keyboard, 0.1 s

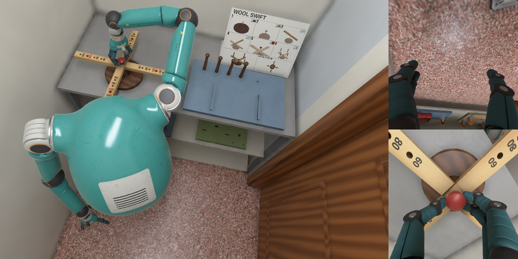R -255 956 826, -3 100 -1, -79 -3 -61, 25, tips 0 -19 144, 12 25 146, -12 22 146. L -429 1640 102, 10 96 -25, 99 -7 16, 126, tips 0 75 145, 12 -74 147, -12 -74 147. Base. Camera 1873, 10 90 43, 99 -11 0

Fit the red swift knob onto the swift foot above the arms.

R> s1 e5 x15
